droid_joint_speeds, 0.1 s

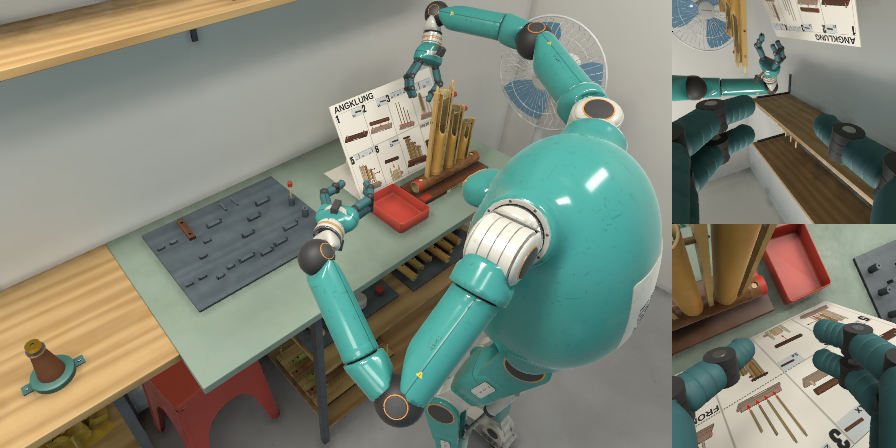R joints 102 65 -92 52 -37 99 129, 524 -300 275, -22 55 -81, 54 76 37, 40, tips 0 -29 145, 12 28 147, -12 28 146. L joints 7 45 19 126 119 -58 -136, 374 201 292, 38 -93 -1, 93 38 0, 40, tips 0 29 145, 12 -28 147, -12 -28 147. Torso joints 482. Base. Camera -187 881 961, 50 -56 -66, -75 -66 -2

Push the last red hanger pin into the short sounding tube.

[-0.01, 0.01, 0.00, 0.00, 0.00, 0.00, -0.01, 0.69, 0.000, 0.000, 0.000, 0.000, 0.000, 0.000, 0.000, 0.000, 0.000, 0.00, 0.00, -0.01, 0.02, -0.01, 0.01, 0.02, 0.68, 0.000, 0.000, 0.000, 0.000, 0.000, 0.000, 0.000, 0.000, 0.000, 0.000, 0.111, 0.113, 0.57]
